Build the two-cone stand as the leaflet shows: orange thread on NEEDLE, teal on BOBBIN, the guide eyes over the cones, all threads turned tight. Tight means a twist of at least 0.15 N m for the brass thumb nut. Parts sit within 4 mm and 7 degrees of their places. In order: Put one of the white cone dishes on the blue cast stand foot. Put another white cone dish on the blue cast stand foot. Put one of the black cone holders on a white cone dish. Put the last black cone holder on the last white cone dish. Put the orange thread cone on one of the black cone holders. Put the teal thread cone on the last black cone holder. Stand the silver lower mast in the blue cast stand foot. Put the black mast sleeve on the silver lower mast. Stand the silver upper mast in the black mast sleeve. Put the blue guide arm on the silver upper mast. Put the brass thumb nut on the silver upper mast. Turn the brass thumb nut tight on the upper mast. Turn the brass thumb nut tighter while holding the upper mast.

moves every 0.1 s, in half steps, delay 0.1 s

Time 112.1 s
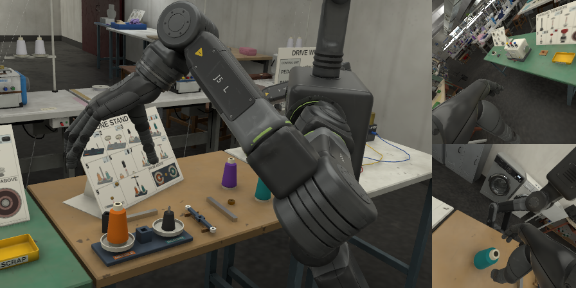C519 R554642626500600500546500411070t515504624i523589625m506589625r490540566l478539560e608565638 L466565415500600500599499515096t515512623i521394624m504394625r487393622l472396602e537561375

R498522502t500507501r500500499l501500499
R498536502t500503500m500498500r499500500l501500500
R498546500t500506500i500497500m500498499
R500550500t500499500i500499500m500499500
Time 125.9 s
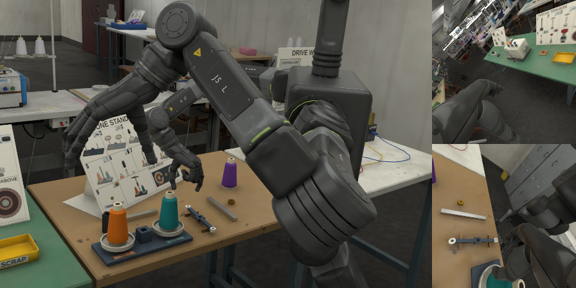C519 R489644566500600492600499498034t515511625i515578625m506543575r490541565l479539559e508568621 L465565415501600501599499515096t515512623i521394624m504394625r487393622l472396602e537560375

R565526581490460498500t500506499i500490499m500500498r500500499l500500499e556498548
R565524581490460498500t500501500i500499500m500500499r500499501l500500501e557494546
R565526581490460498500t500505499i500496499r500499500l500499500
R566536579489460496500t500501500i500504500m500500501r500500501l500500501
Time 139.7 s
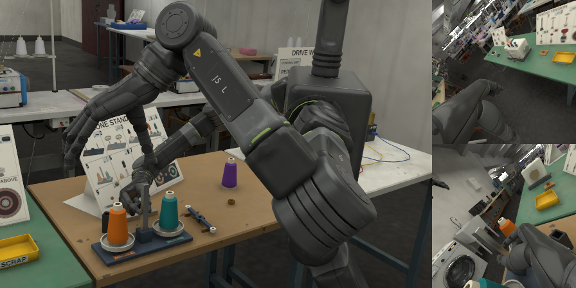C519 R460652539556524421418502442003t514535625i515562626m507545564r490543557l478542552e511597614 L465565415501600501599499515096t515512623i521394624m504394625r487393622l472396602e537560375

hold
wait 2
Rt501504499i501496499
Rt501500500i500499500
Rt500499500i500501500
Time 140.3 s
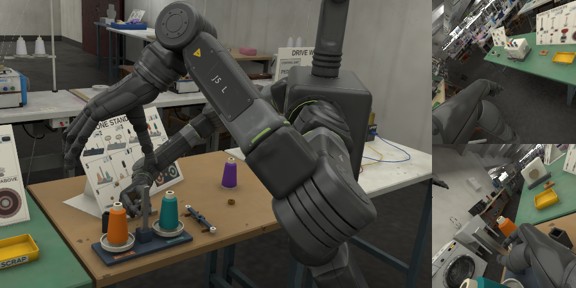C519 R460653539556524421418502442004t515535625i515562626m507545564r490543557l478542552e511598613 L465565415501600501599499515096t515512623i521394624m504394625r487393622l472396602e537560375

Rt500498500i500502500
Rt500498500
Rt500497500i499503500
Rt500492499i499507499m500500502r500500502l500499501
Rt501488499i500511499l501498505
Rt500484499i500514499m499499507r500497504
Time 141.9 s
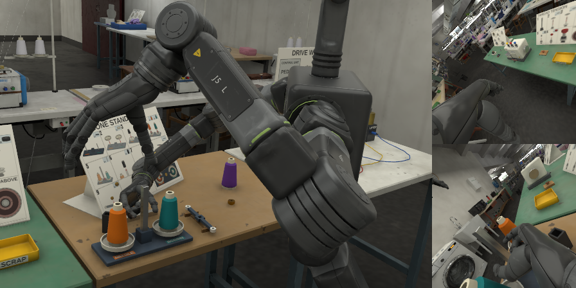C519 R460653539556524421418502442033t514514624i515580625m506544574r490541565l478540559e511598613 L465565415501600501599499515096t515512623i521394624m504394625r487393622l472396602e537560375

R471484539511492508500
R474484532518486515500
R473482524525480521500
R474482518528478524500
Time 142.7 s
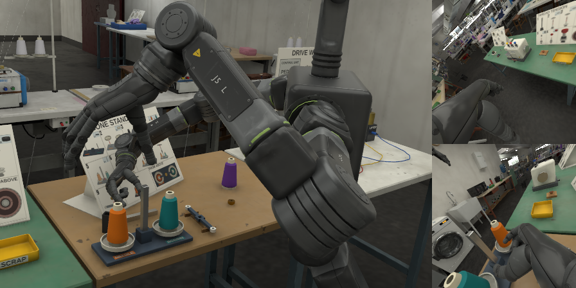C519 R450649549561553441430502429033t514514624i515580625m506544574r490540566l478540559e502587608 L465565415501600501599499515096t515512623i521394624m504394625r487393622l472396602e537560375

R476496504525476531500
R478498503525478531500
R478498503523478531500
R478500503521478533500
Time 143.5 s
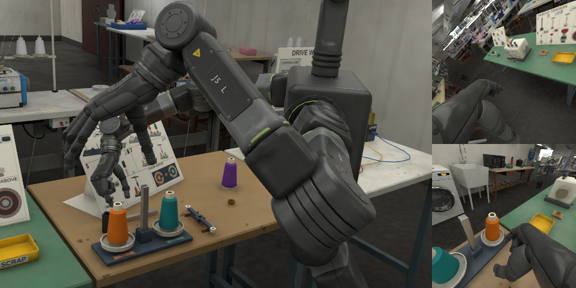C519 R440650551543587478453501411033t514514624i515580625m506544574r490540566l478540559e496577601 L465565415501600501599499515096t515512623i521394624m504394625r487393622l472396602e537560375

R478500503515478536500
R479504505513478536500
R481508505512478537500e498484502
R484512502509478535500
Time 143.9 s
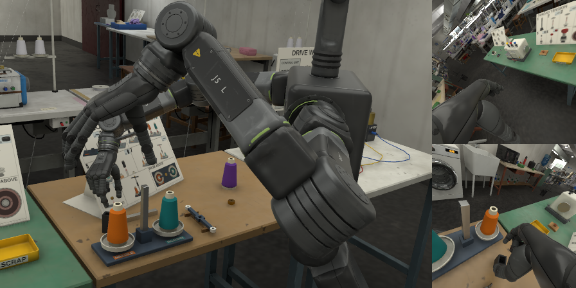C519 R435651552524597492466501406033t514514624i515580625m506544574r490540566l478540559e495574601 L465565415501600501599499515096t515512623i521394624m504394625r487393622l472396602e537560375

R490514503509482531500
R496518503505488523500
R500516502502492516500
R502512500501494510500
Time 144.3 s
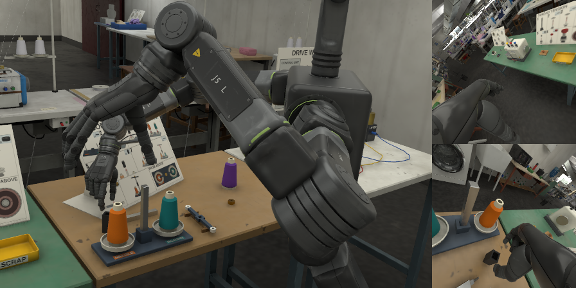C519 R431654552504600500478501402033t514514624i515580625m506544574r490540566l478540559e496572603 L465565415501600501599499515096t515512623i521394624m504394625r487393622l472396602e537560375

hold
hold
hold
R502498502
hold
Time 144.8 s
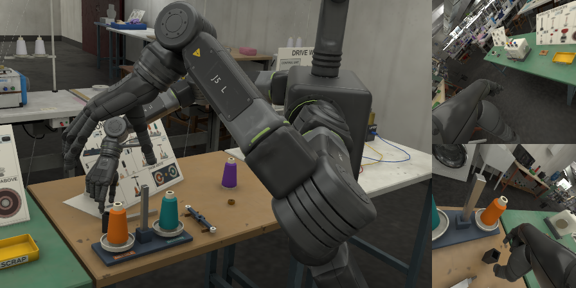C519 R431656552500600501481500402033t514514624i515580625m506544574r490540566l478540559e496573603 L465565415501600501599499515096t515512623i521394624m504394625r487393622l472396602e537560375

hold
R505510503t501500500i500499500
R507520505498500500500t501505500i501495500m500500499
R507530505t500502501i500498500m501500500
R503532504t500503500i500497500m501500500
R502534502t500509499i500491499m500500498r500500498l501500499
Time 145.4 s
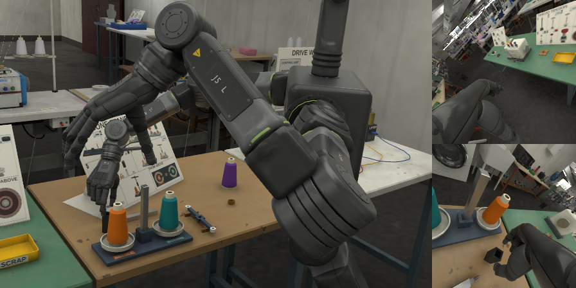C519 R432659553500600500481500402028t515517624i515577625m506544574r490540566l478540559e496575603 L465565415501600501599499515096t515512623i521394624m504394625r487393622l472396602e537560375

R502532500t500502500i500498500m499500500r500500501l501499501
R502524500500500500500t500499500i500501500r500500501
R502516502l500500501
R502506502m500500501
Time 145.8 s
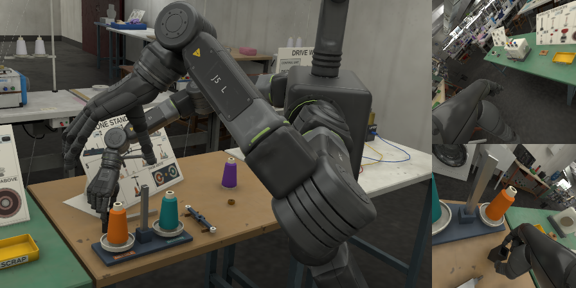C519 R432665553500600500481500402023t515520624i515574625m506543574r490540566l479539560e496580601 L465565415501600501599499515096t515512623i521394624m504394625r487393622l472396602e537560375

hold
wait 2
Rt500505500i500495500
hold
Rt500505500i500495500
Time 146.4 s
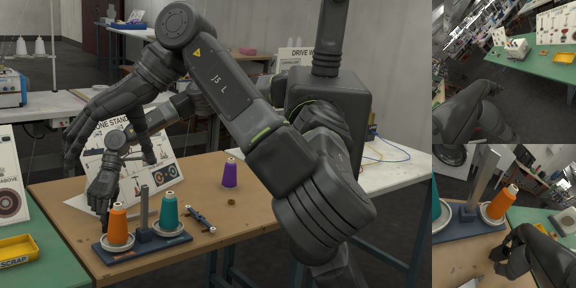C519 R432666553500600500481500402025t515519624i515575625m506543574r490540566l479539560e496581601 L465565415501600501599499515096t515512623i521394624m504394625r487393622l472396602e537560375

Rt500504500i500495500
Rt500503500i500495500
Rt500503500i500495500
Rt500503500i500495500
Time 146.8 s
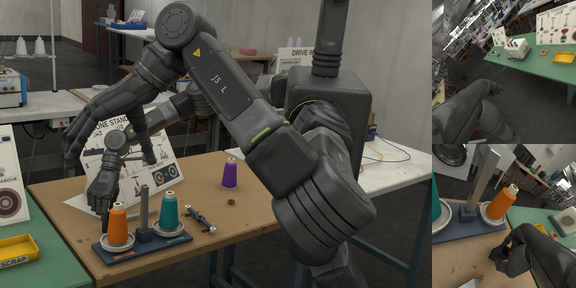C519 R432666553500600500481500402016t515525624i516568625m506543574r490540566l479539560e496581601 L465565415501600501599499515096t515512623i521394624m504394625r487393622l472396602e537560375

Rt500504500i500495500
Rt500504500i500495500
Rt500502500i500496499
Rt501508498i501491497m500500498r500500498l500500498
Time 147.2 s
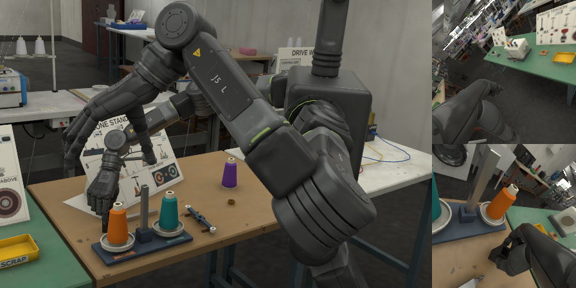C519 R432666553500600500481500402012t515527625i515564626m506543574r490540566l479539560e496581601 L465565415501600501599499515096t515512623i521394624m504394625r487393622l472396602e537560375

Rt501514496i502486495m500500497r500500497
Rt501516495i502486495m500500497l501500497
Rt501517495i502485495m500500497r500500497
Rm500500497r500500497l501501497
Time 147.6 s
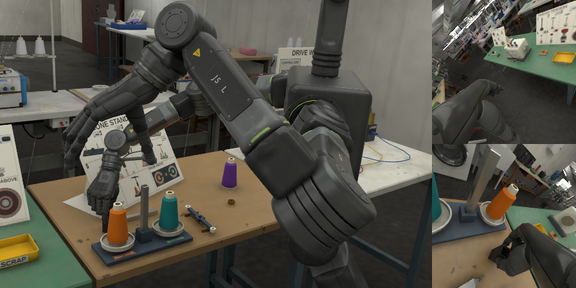C519 R432666553500600500481500402010t515528624i515563625m506544572r490540563l479539557e496581601 L465565415501600501599499515096t515512623i521394624m504394625r487393622l472396602e537560375

Rt501516496m500500497r500500497
Rm500500497r500500497l500500498
R502494502m500500497r500500497l500500498
R502478502
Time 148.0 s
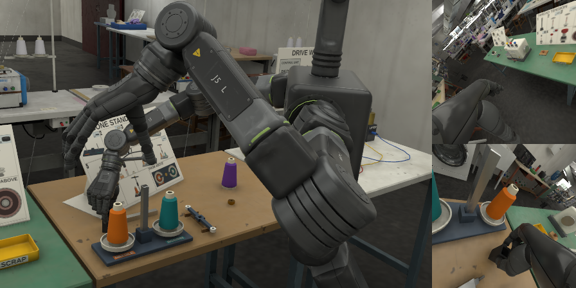C519 R432666553500600500481500402010t515528624i515563625m506544568r491540560l479540554e496581601 L465565415501600501599499515096t515512623i521394624m504394625r487393622l472396602e537560375

R502458502m500500497r499501498l500501498
R508434501500492500500
R518420497500480500500m500500497l500501498
R531408493500470500500m500501498r500501499
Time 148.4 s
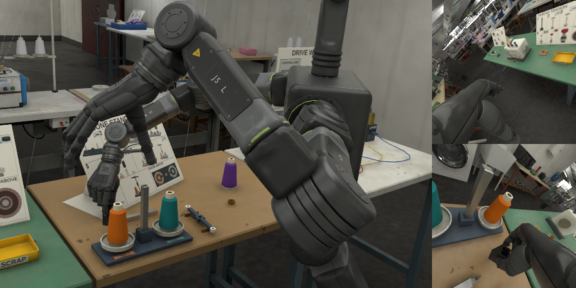C519 R432658553500600500483500401010t515528624i515563625m506544565r490541558l479541552e496576603 L465565415501600501599499515096t515512623i521394624m504394625r487393622l472396602e537560375

R541404490500464500500
R547408487500460498500
R549412487500460498500r500501499
R550418484500460498500
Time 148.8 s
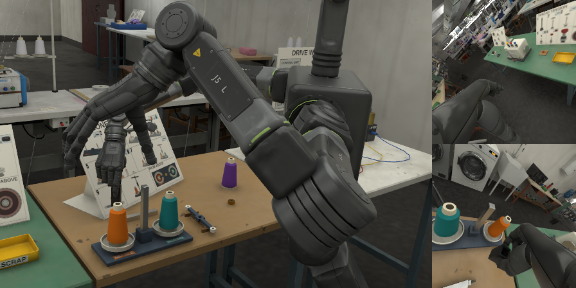C519 R439641550500600500507500400011t515528624i515563625m506545563r490541557l478541551e498566607 L465565415501600501599499515096t515512623i521394624m504394625r487393622l472396602e538560375

R552420484500460500500
R556424482500458500500
R557424477500460498500
R558424467500460498500
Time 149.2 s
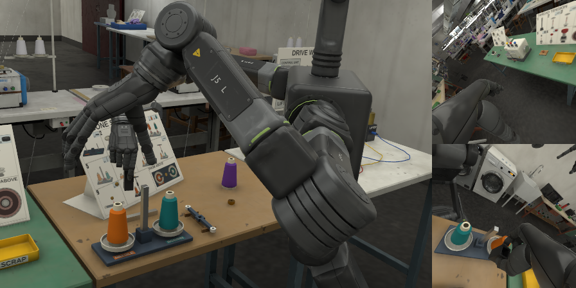C519 R449626547500600500533500405011t515528624i515563625m506545563r490542556l478541551e499557609 L465565415501600501599499515096t515512623i521394624m504394625r487393622l472396602e538560375

R555428460500462498500
R546450455500466500500
R532476459500472500500
R518502473500482500500
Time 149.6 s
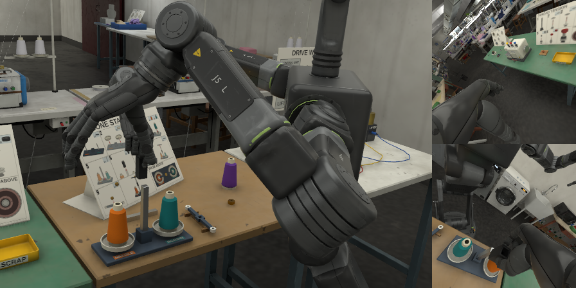C519 R458615539500600500554500416011t515528624i515563625m506545563r490542556l478541551e499550608 L465565415501600501599499515096t515512623i521394624m504394625r487393622l472396602e537560375

R508514489500490498500
R504516499
hold
hold
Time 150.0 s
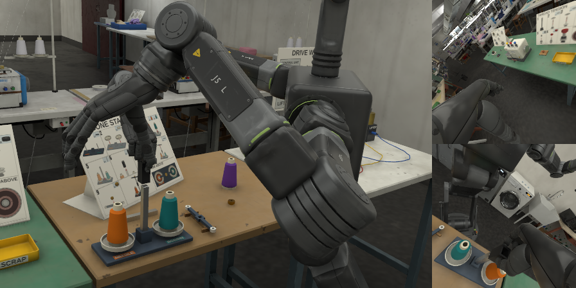C519 R460617537501600500559500419011t515528624i515563625m506545563r490542556l478541551e497551605 L465565415501600501599499515096t515512623i521394624m504394625r487393622l472396602e537560375

hold
hold
R506502499502500502500
R508506499
R508506499502500502500
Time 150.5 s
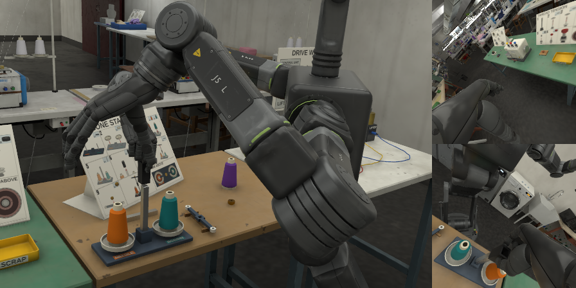C519 R460617537500600501559500419011t515528624i515563625m506545563r490542556l478541551e497551605 L465565415501600501599499515096t515512623i521394624m504394625r487393622l472396602e537560375

R504506501
R502504502
R502506502
R502506502
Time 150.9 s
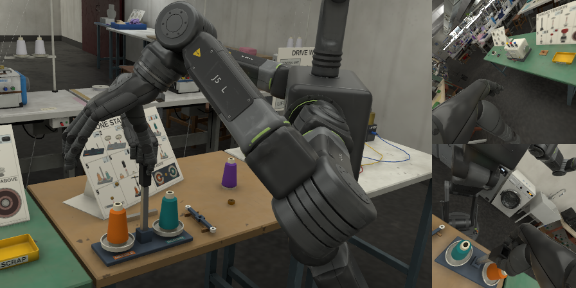C519 R461619536500600502559501419011t515528624i515563625m506545563r490542556l478541551e497551605 L465565415501600501599499515096t515512623i521394624m504394625r487393622l472396602e537560375

R502508502
R502510502
R502514502
R502524502
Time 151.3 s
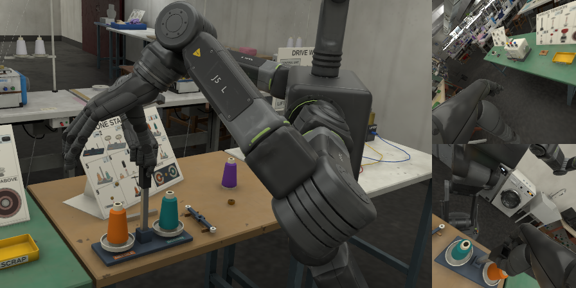C519 R461621536500600502559501419011t515528624i515563625m506545563r490542556l478541551e497552605 L465565415501600501599499515096t515512623i521394624m504394625r487393622l472396602e537560375

R502530502e495508493
R502526502e495506493
R500516502e497506496
hold
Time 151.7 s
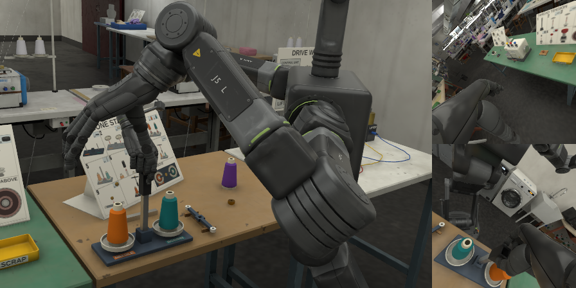C519 R461626536500600502559501419011t515528624i515563625m506545563r490542556l478541551e496554604 L465565415501600501599499515096t515512623i521394624m504394625r487393622l472396602e537560375

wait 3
R502500502t501512497i502489497r500501500
Rt500504499i500496499
Rt500499500i500501500r500499500
Rt500499500i500501500r500499500
Rt500498500i500502500
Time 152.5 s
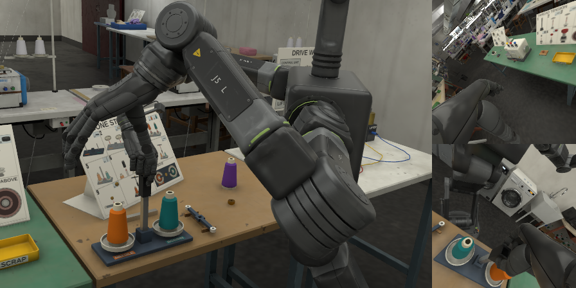C519 R461627536500600502559501419013t515527624i515564625m506545563r490542556l478541551e496555604 L465565415501600501599499515096t515512623i521394624m504394625r487393622l472396602e537560375

Rt500498500i500502500
Rt500494500i500506500m500500502r500500501l500499501
Rt500492500i500509500m500500504r500498503l501498503
Rt500494500i500508500m500500506r500499506l500498505
Rm500500506r500499504
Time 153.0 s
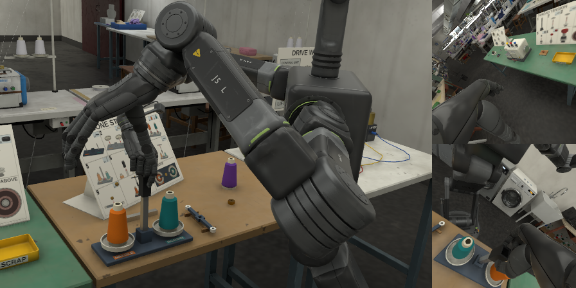C519 R461627536500600502559501419021t515521624i515570625m506545565r490541557l478540552e496555604 L465565415501600501599499515096t515512623i521394624m504394625r487393622l472396602e537560375

Rm500500506r500500503
Rm500499505r500500502l500501503
hold
Rr500500502l501500502
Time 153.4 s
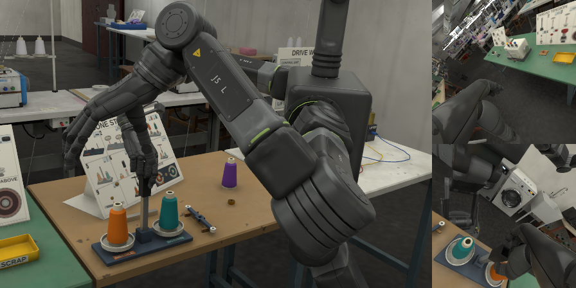C519 R461627536500600502559501419026t514518624i515575625m506544572r490540562l478539556e496555604 L465565415501600501599499515096t515512623i521394624m504394625r487393622l472396602e537560375

R502494502r500500502l501500501
R502478502r500500502l500500501
R501456504r500500502l500500501
R498434514
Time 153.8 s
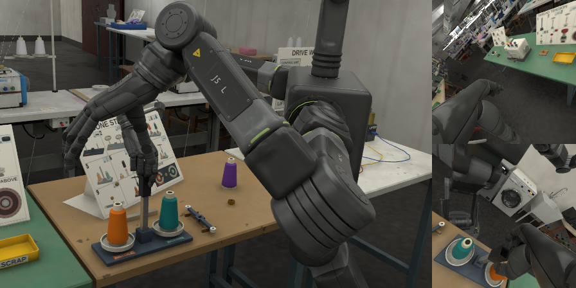C519 R461625536500600502559501419026t514518624i515575625m506544574r490540565l479540559e496554604 L465565415501600501599499515096t515512623i521394624m504394625r487393622l472396602e537560375

R493428531
R483450565
R476488595
R475534607
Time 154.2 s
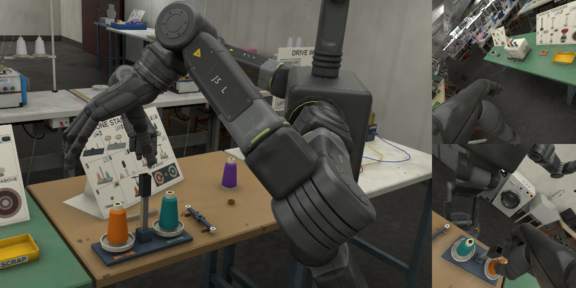C519 R458614544499600502559502419026t514518624i515575625m506544574r490540566l479539559e499549607 L465565415501600501599499515096t515512623i521394624m504394625r487393622l472396602e537560375

R480568598
R486592581
R488602569500500500500
R488608558498498500500
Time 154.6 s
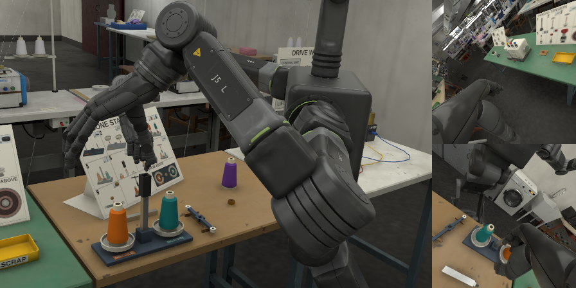C519 R454627561500600501559501419026t514518624i515575625m506544574r490540566l479539559e501556612 L465565415501600500599499515096t515512623i521394624m504394625r487393622l472396602e537560375

R488610556
R488612552
R489610548
R491598536
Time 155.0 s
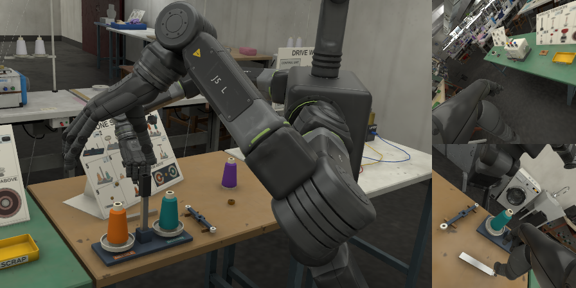C519 R452648571500600500560500420026t514518624i515575625m506544574r490540566l479539559e500569612 L465565415501600501599499515096t515512623i521394624m504394625r487393622l472396602e537560375

R496582525
R498558514
R499540508
R501518504
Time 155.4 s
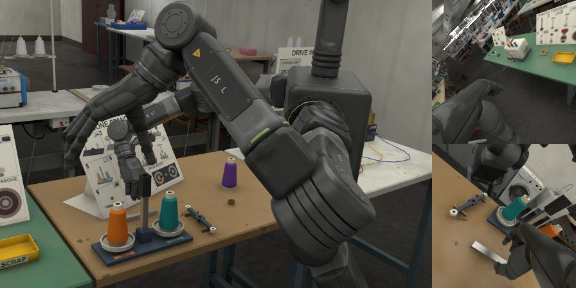C519 R450663576500600500560500420026t514518624i515575625m506544574r490540566l479539559e499580607 L465565415501600501599499515096t515512623i521394624m504394625r487393622l472396602e537560375

hold
R502500502
hold
hold
R502516502t501501500i500499500
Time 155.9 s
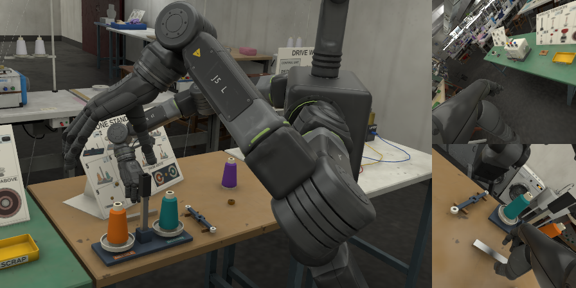C519 R450665576500600500560500420026t514518624i515575625m506544574r490540566l479539559e499582605 L465565415501600501599499515096t515512623i521394624m504394625r487393622l472396602e537560375

R503534504t501506499i501494499r500500499
R503546504498500498500t501502500i500498500r499500500
R500542502t500503500i500497500
R502532502500500500500t500508499i500493499m500500498r500500498l500500498
